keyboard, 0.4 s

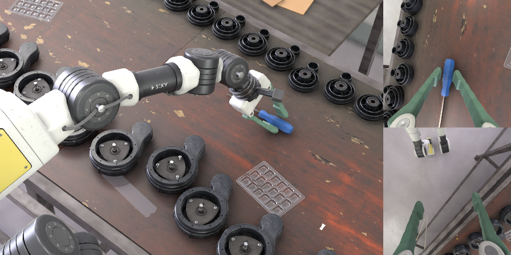R -129 1046 416, 0 100 0, -12 0 99, 124. L 250 1214 1052, 56 82 11, -54 47 -70, 30. Camera 1241, 2 77 64, 100 -3 0

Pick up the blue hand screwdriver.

L> f2 w1 x30
